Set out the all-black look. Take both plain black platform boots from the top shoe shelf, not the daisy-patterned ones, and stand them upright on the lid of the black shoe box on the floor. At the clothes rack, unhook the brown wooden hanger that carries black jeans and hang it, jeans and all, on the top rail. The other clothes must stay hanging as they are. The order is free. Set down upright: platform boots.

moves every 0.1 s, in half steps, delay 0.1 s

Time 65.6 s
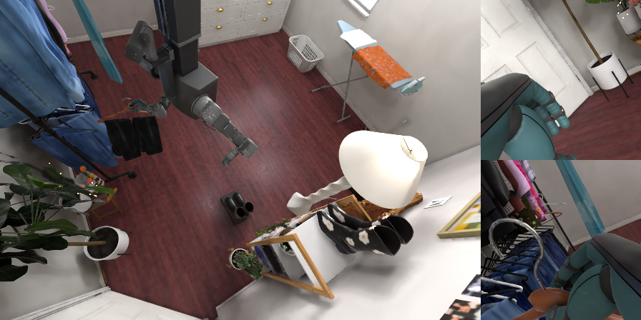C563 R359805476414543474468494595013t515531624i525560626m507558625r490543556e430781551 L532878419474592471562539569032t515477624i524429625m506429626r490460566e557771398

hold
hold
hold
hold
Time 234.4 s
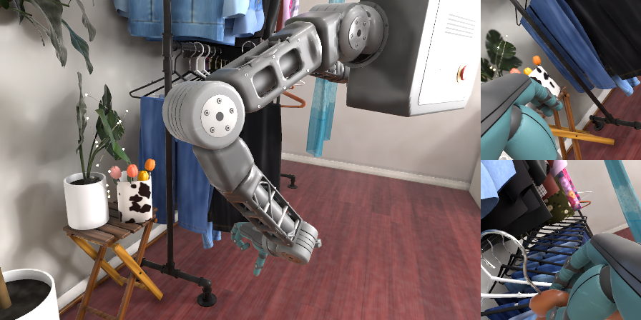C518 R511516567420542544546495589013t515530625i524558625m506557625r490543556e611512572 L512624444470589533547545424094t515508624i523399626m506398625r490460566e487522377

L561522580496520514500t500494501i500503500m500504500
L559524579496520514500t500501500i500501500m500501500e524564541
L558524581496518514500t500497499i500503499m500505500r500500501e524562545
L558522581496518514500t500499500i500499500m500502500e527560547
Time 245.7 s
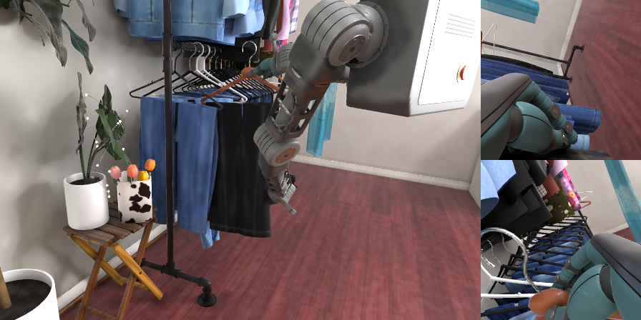C518 R511515567420542544546495589013t516530624i522559625m507558625r490543556e611512572 L532648570449575543456520412000t516453624i526454624m506452626r490457557e527554465

L519492493t499514500i499491500m500489500r500501506
L520494491t500510501i499494500m500494501
L521492492t500510501i499490500m500492500
L519492493i500493501
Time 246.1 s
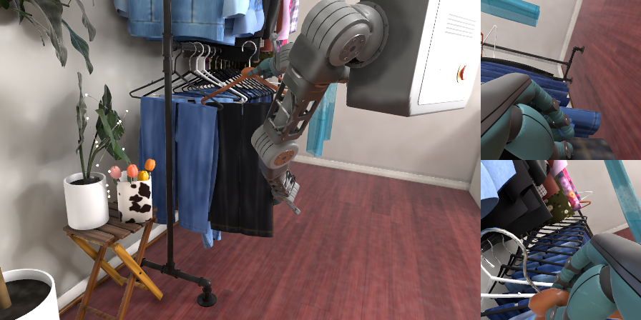C518 R511515567420542544546495589013t516530624i522559625m507558625r490543556e611512572 L536647569449575543456520412007t515464624i524444625m506441625r490460565e525556463

L518492494t500507500i500493500m500494500
Rt505533486i498483492m499489494 L519492493i500496500m500495500
L519492493t500505500i500495500m500495500
L519492493t500505500i500495500m500495500e493500496
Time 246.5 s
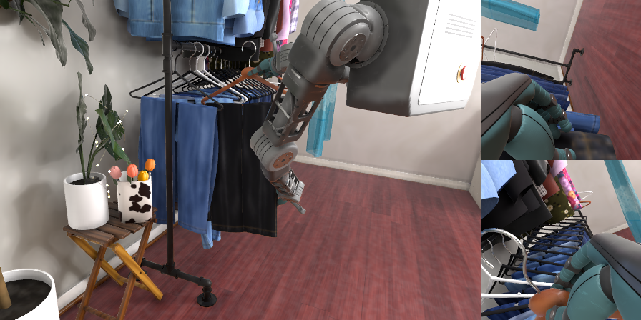C518 R511515567420542544546495589013t515530624i522559625m507558625r490543556e611512572 L541645567449575543456520412022t515472624i524435625m506435625r490460566e524557461

L519492493502500501500t500505500i500495500m500495500
R500496500500500500500 L519492493t500505500i500495500m500496500
L519492493t500504500i500496500m500496500
L519492493t500505500i500495500m500495500
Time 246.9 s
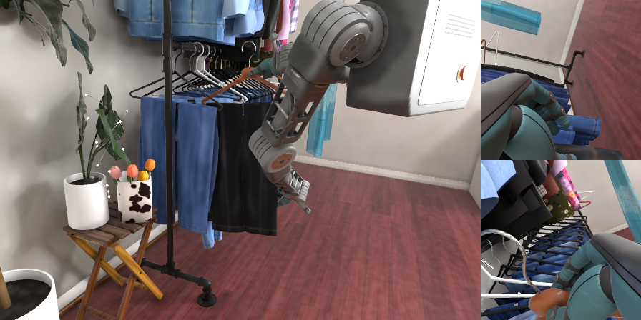C518 R511516567420542544546495589013t515531624i523559625m507558625r490543556e611512572 L545643565449574543456521413033t515477624i524429626m506429625r490460566e524557459

L519492493t500504500i500496500
L519492493t500505500i500496500m500496500
L515494495
L511494497
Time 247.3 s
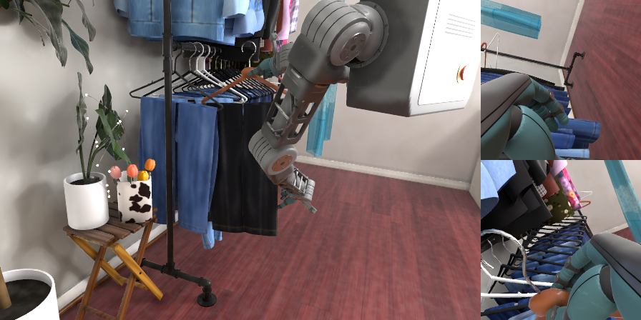C518 R511516567420542543546495589013t515531624i523559625m507558625r490543556e611512572 L549642563449574543456521412044t515482624i524424626m506424625r490460566e524558458

L506496499
hold
hold
L499500502
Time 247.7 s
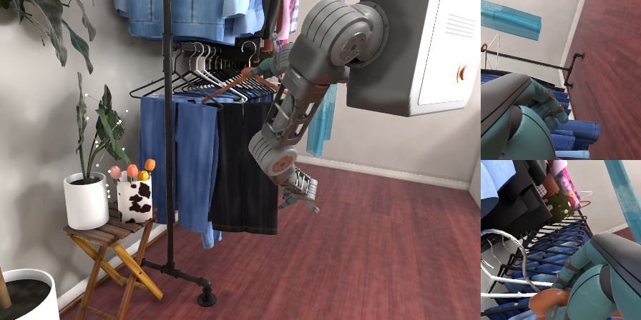C518 R511516567420542543546495589013t515531624i523559625m507558625r490543556e611512572 L551641562449574543456521412047t514484624i524423626m506422625r490460566e524558457

hold
hold
hold
L501500503
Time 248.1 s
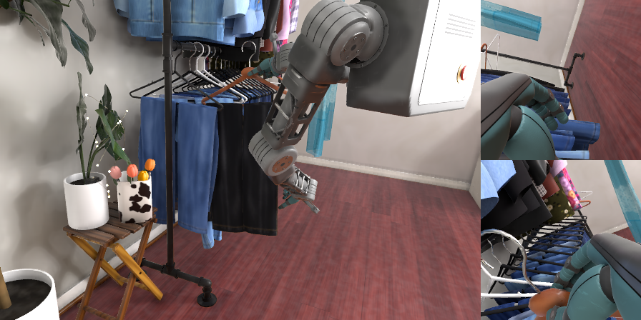C518 R511516567420542543546495589013t515531624i523559625m507558625r490543556e611512572 L550641562449574543456521412047t514484624i524423626m506422625r490460566e524558457

hold
hold
Ri498483493m498488493
hold
L497500501501498498500i500499500m500499500
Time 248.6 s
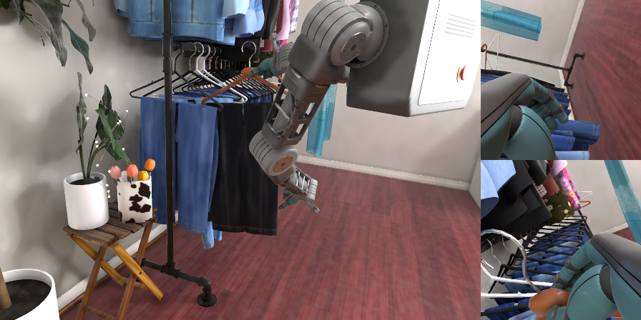C518 R511516567420542543546495589013t515531624i523559625m507558625r490543556e611512572 L551641563449574543456521412047t514484624i524422626m506422625r490460566e524558457

L494500501502496497500
L492500502503492495500t501502500i500498500m500498500
L489500503505488492500
L486500503506486490500t500502500i500498500m500498500
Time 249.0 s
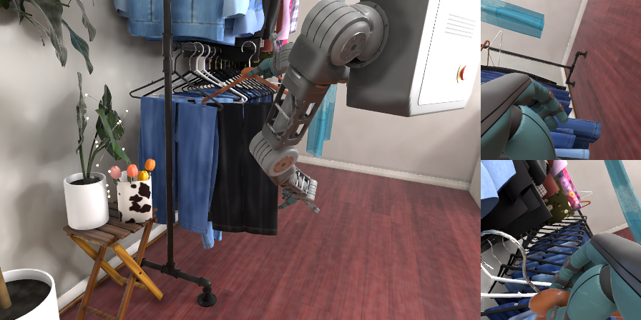C518 R511516567420542543546495589013t515531624i524559625m506558625r490543556e611512572 L550641563449575543460523411048t515485624i524421626m506421625r490460566e524558457

L486500503505486489500
L485500505506486487500t500502500i500498500m500498500
L485500505507486488500t500502500i500498500
L485502502506486490500t500503500i500497500m500497500
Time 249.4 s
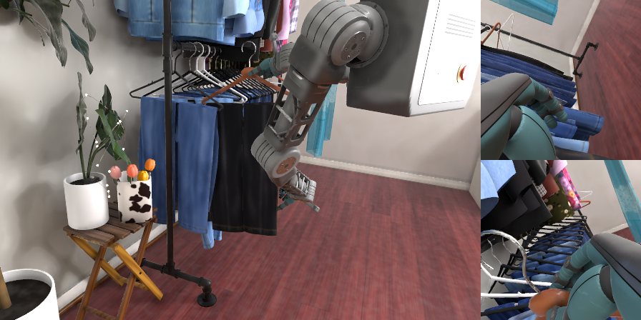C518 R511516567420542543546495589013t515531624i524559625m506558625r490543556e611512572 L547641563451577541471530409052t515487624i524420626m506419625r490460566e526559456

L485502502505488492500m500498500
L483504504503492495500t500503500i500497500m500497500
L481506507
L479508511500498500500t500503500i500497500m500497500
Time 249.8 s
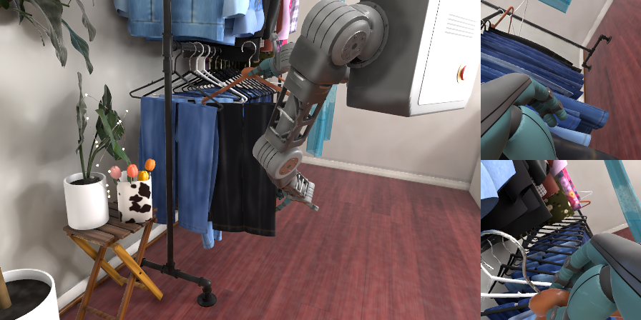C518 R511516567420542543546495589013t515531624i524559625m506558625r490543556e611512572 L544642563453579540481535408058t515490624i524416626m506416625r490460566e527559456

L480506509
L480508506t500504500i500497500m500497500
L480508506t500503500
L479508508t500504500i500497500m500497500
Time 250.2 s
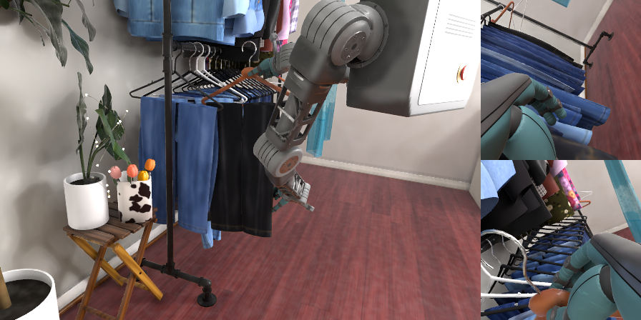C518 R511516567420542543546495589013t515531624i524559625m506558625r490543556e611512572 L540644565453579539482535408064t515493624i524413626m507413625r490460566e527559458

L480506509t500502500
L481506507t500502500i500498500m500497500
L487506506
L491504504i500499500
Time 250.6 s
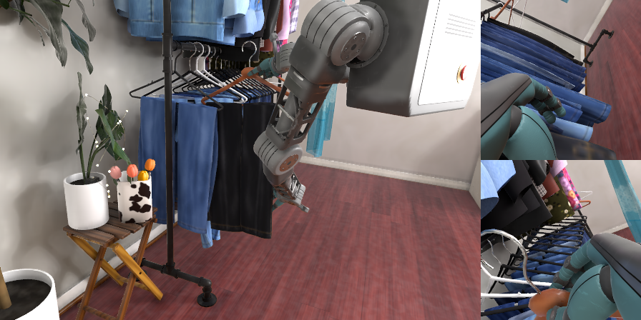C518 R511516567420542543546495589013t515531624i524559625m506558625r490543556e611512572 L536645566453579539482535408071t515496624i524411626m507410625r490460566e527558459

hold
hold
hold
hold
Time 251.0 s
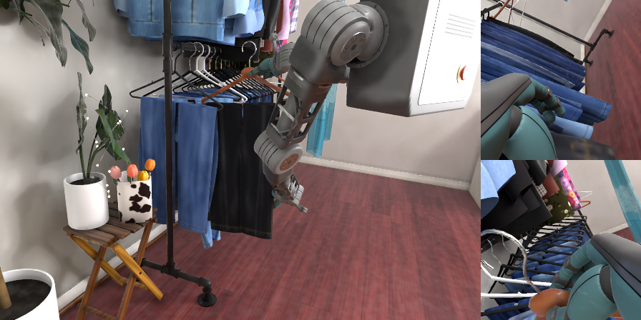C518 R511516567420542543546495589013t515531624i524559625m506558625r490543556e611512572 L535646567453579539482535408072t515497624i524410626m507409625r490460566e528558460

hold
L499500502
hold
hold
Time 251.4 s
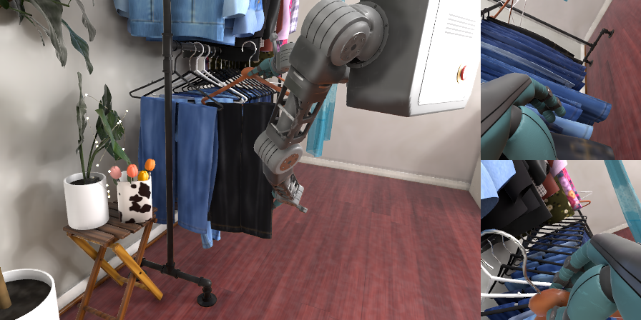C518 R511516567420542543546495589013t515531624i524559625m506558625r490543556e611512572 L535646567453579539482535408072t515497624i524410626m507409625r490460566e528558460

hold
hold
hold
hold
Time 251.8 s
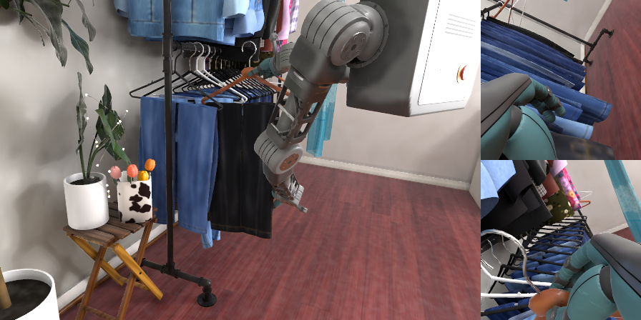C518 R511516567420542543546495589013t515531624i524559625m506558625r490543556e611512572 L535646567453579539482535408072t515497624i524410626m507409625r490460566e528558460

hold
hold
L507496500501502503500
L517490499502502508500
L530484497502502513500
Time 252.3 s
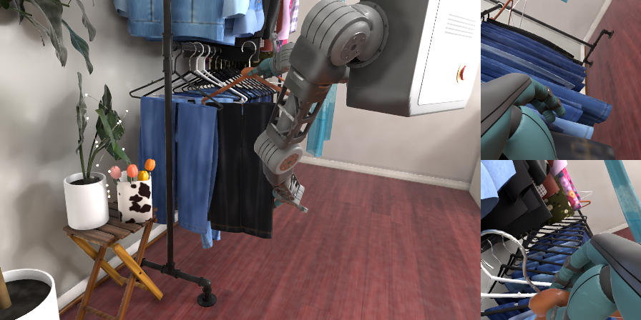C518 R511516567420542543546495589013t515531624i524559625m506558625r490543556e611512572 L536646567452579540481535408072t515497624i524410626m507409625r490460566e528558460

L542478498500504514500e504502498
L545476495502506515500e506502499
L543474496503506518500
L541474495502504520500
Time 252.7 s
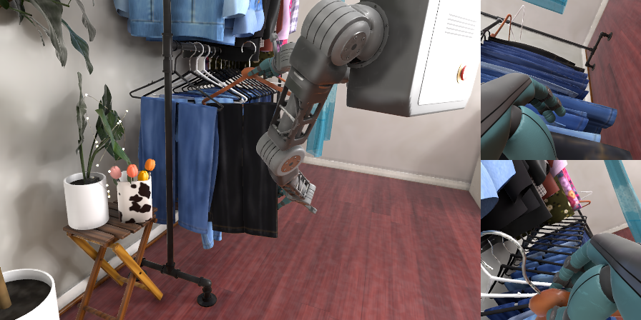C518 R511515567420542543546495589013t515531624i524559625m506558625r490543556e611512572 L544641565445572542474533409072t515497624i524410626m507409625r490460566e529559459

L539472494501504522500
L533466492500504523500
L526462493499504528500
R499496502 L521460492497504531500
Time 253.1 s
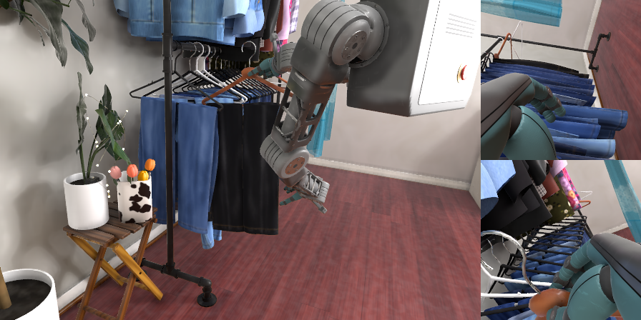C518 R511516567420542543546495589013t515531624i524559625m506558625r490543556e611512572 L552634564435562544466529410072t515497624i524410626m507409625r490460566e531559458

L521460492497504531500
L521460492500504531500
L520462491500504531500
L516468493499504525500e509506489
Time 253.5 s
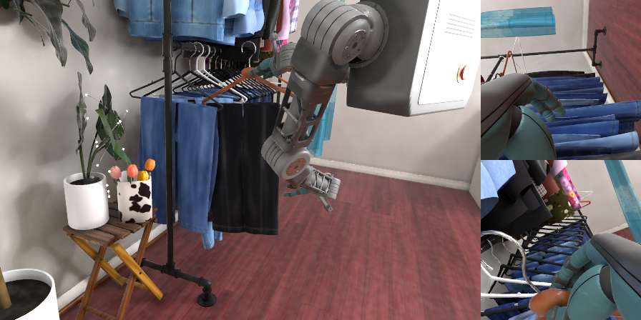C518 R511516567420542543546495589013t515531624i524559625m506558625r490543556e611512572 L556625562424546546458519411072t515497624i524410626m507409625r490460566e532560457

L510476495498502518500e510508487
L506488499e507506493
L502496501501500503500
hold
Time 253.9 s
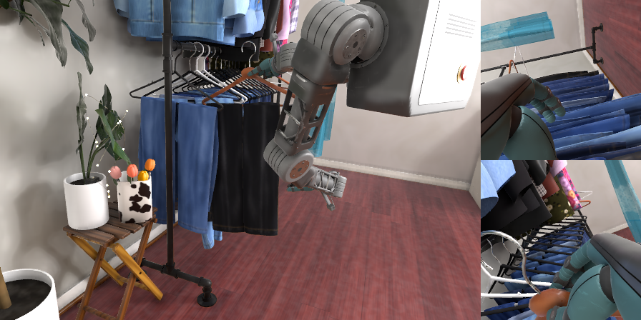C518 R511516567420542543546495589013t515531624i524559625m506558625r490543556e611512572 L558620561420538546455514412072t515497624i524410626m507409625r490460566e534561455

hold
hold
hold
Lt500502500i499498500
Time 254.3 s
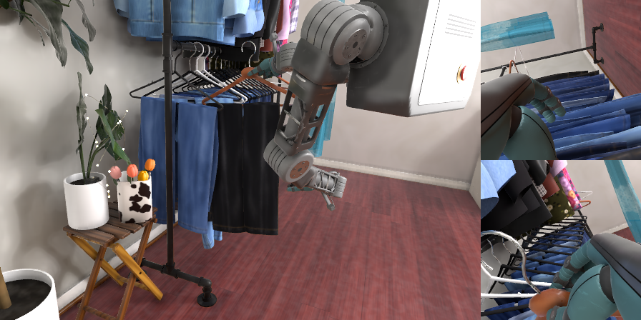C518 R511516567420542543546495589013t515531624i524559625m506558625r490543556e611512572 L558620561420538547455514412072t515497624i524410626m507409625r490460566e534561455

Lt500506500i499493500m499496500r500502510
Lt500511500i498489500m498491501r499495533
Lt500513499i498489499m498487500r497464553
Li498493499m498489500r498437543
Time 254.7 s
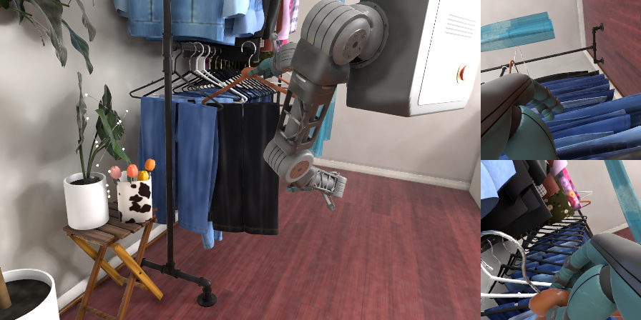C518 R511516567420542543546495589013t515531624i524559625m506558625r490543556e611512572 L558620561420538547455514412090t515506625i523399626m505403626r489460589e534561455

Li499496499r498440520
Lr499471502
Lt500501500r500488499
Lt500499500i500501500m500501499r500497499
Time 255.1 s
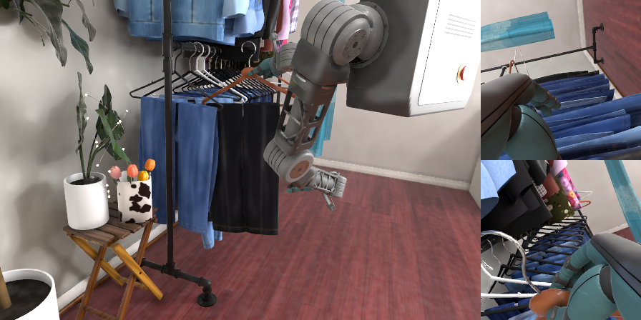C518 R511516567420542543546495589013t515531624i524559625m506558625r490543556e611512572 L558620561420538547455514412096t515512623i521395625m504394626r487398622e534561455

L496500502t500494502i500502501m500502500
L492502505t500496502i500502501m500503500r500502500
L486502508t500495501m500501500r500503500
L483502508499500502500t500499500m500502500
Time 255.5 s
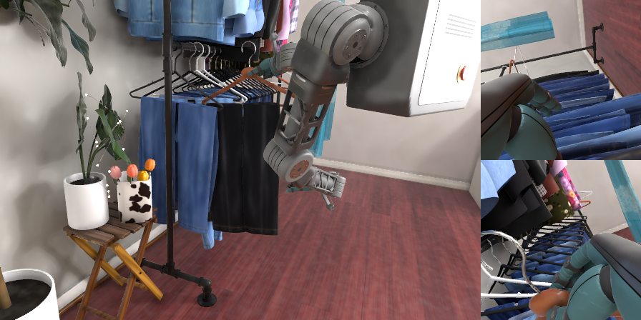C518 R511516567420542543546495589013t515531624i524559625m506558625r490543556e611512572 L557620561420538546455514412095t515507625i521398626m504396625r487396622e534561455

Ri496482493m500488495 L482504510t500498500i500502500m500505500r500504500
L482504510t500496500i500501499r500505500
L484502511i500500499m500505500r500505500
L481502512t500496500i500501499m500505500r500505500
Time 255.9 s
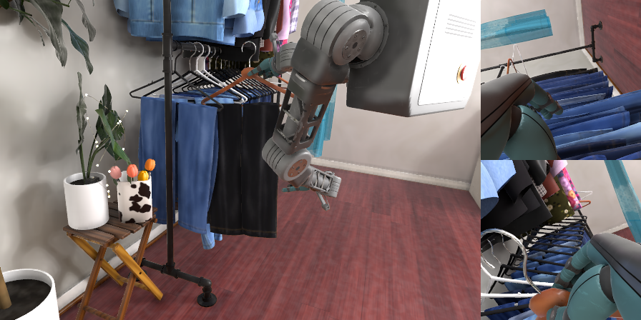C518 R511516567420542543546495589013t515531624i521559626m507558625r490543556e611512572 L554621563420537546455513412086t515503625i521404627m504401625r487402622e533561456

L481504512t500496500i500503498m500505500r500504500
L482504510t500498500i500495499m500501500r500501500
L481504507500502500500t500488501i500498500m500503500r500501500
L481502504t500496500i500501499m500505500r500505500
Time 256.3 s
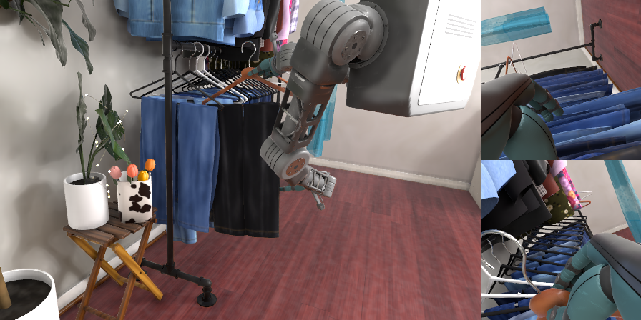C518 R511515567420542543546495589013t515531624i521559626m507558625r490543556e611512572 L550622565420537546455513412080t515499625i521403627m504405625r487405622e532560457

L478502501i500507499
L480502497t500500499i500505498m500505500r500505500
L480502495t500501500i500499500m500501500r500502500
L478502493t500490500i500500501m500504500r500503500
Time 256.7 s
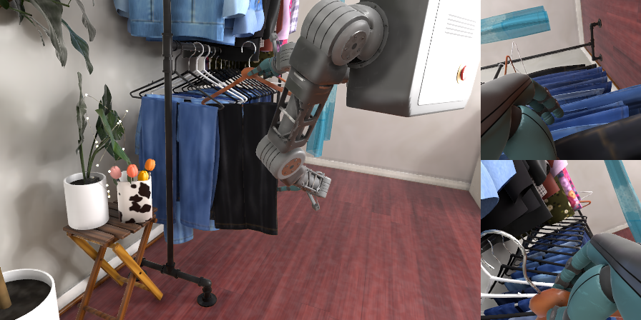C518 R511515567420542543546495589013t515531624i521559626m507558625r490543556e611512572 L546622565420537547454513412069t515495625i521410626m504411625r488411622e529560457

L477502495t500498500i500504500r500503500
L476502497t500497500i500508499m500504500r500504500
Rt505533486i499483493m499488494 L476502501t500501500i500502499m500501500r500502500
L475504506t500491499i500498500m500503499r500502500
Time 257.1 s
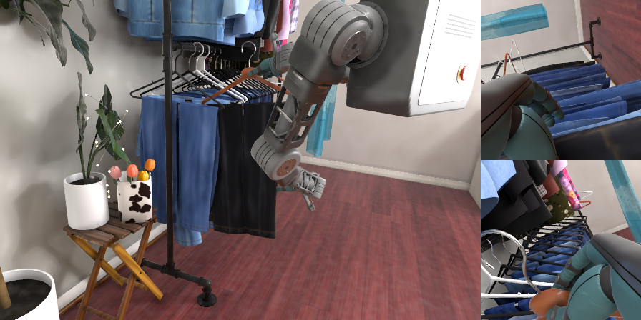C518 R511515567420542543546495589013t515531624i521559626m507558625r490543556e611512572 L541623564420537547454513412060t515490625i521415626m504415625r488415622e526560455

L474504507t500499500i500502500m500502500r500502500
L472504506t500495500i500506500m500502500r500505500
L472504506t500502500i500501499m500502500r500502500
L474502507t500499500i501500500m500501500r500504500
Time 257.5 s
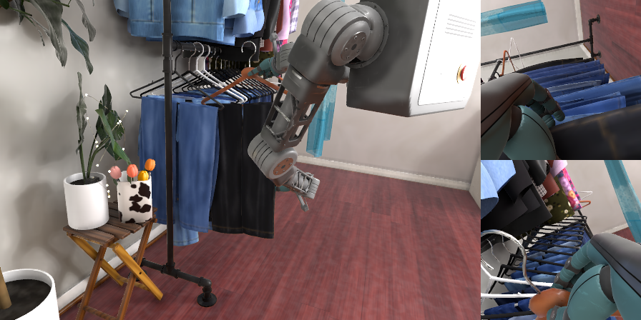C518 R511515567420542543546495589013t514531624i522559626m507558625r490543556e611512572 L536624565420537547454513412054t515486625i521417626m504417625r488418622e523559455

L480502506t500494499i500502500m500502500r500503500
L483502504t500499500i500501500m500500501r500503500
L489500503t500502500i500504500m500501500r500499500
Li500502500
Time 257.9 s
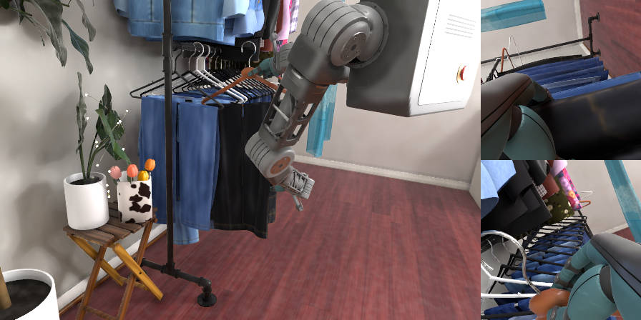C518 R511516567420542543546495589013t514531624i522559626m507558625r490543556e611512572 L532624566420537547454513412050t515483624i521417625m504418626r488421622e522559455

L499500502
Lr500499500
hold
hold
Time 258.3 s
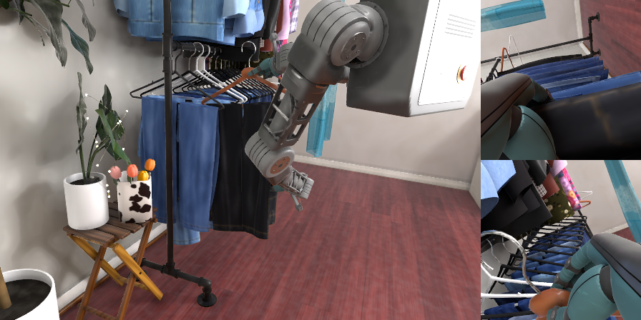C518 R511516567420542543546495589013t514531624i522559626m507558625r490543556e611512572 L532624566420537547454513412052t515486624i521419625m504419625r488420622e522559455

hold
hold
hold
hold
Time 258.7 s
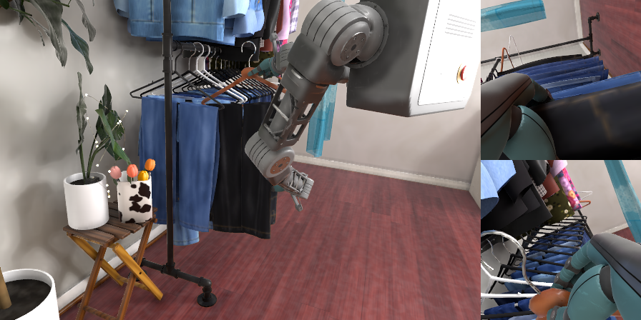C518 R511515567420542543546495589013t514531624i522559626m507558625r490543556e611512572 L532624566420537547454513412052t515486624i521419625m504419625r488419622e522559455

hold
hold
hold
hold
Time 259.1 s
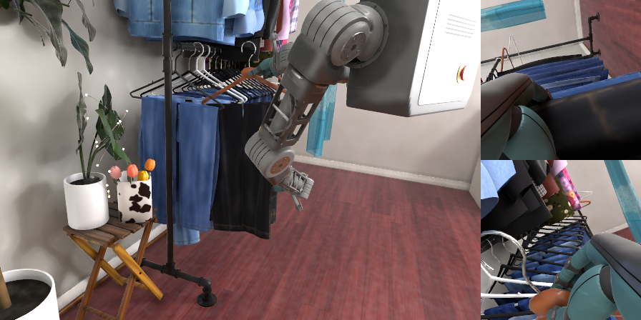C518 R511515567420542543546495589013t514531624i522559626m507558625r490543556e611512572 L532624566420537547454513412052t515486624i521419625m504419625r488419622e522559455

hold
Rt506532486m499487493
hold
hold
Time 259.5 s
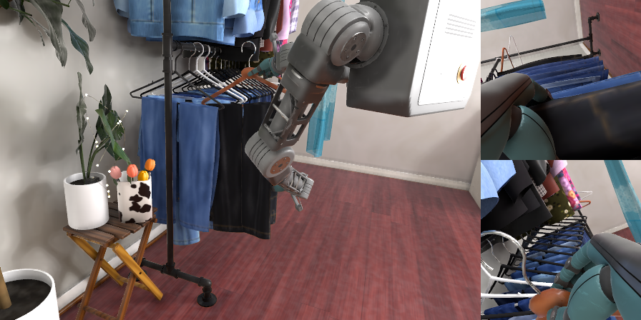C518 R511516567420542543546495589013t515531624i522559626m507558625r490543556e611512572 L532624566420537547454513412052t515486624i521419625m504419625r488419622e522559455

hold
hold
hold
hold
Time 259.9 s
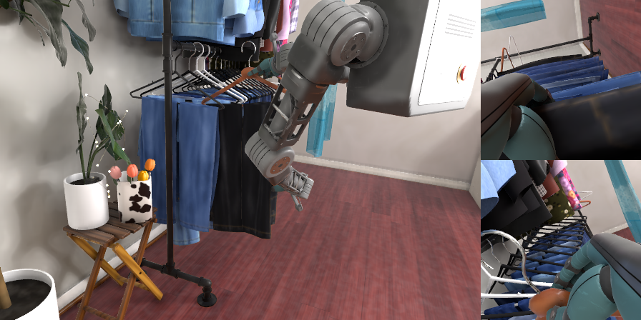C518 R511516567420542543546495589013t515531624i522559626m507558625r490543556e611512572 L532624566420537547454513412052t515486624i521419625m504419625r488419622e522559455

hold
hold
hold
hold
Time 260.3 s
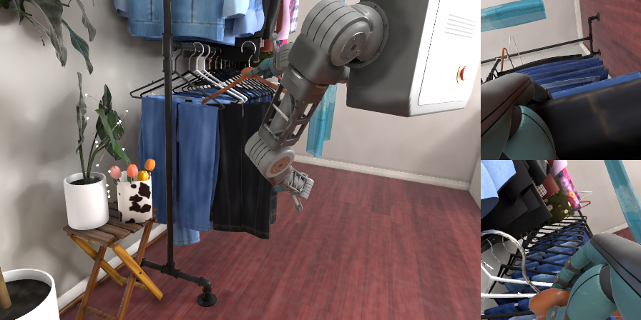C518 R511516567420542543546495589013t515531624i522559626m507558625r490543556e611512572 L532624566420537547454513412052t515486624i521419625m504419625r488419622e522559455

hold
hold
hold
hold
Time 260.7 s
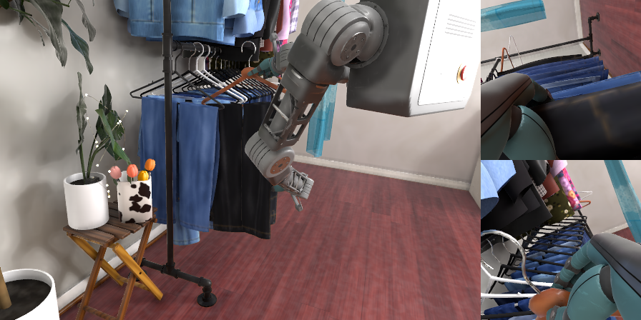C518 R511516567420542543546495589013t515531624i522559626m507558625r490543556e611512572 L532624566420537547454513412052t515486624i521419625m504419625r488419622e522559455

hold
hold
hold
hold
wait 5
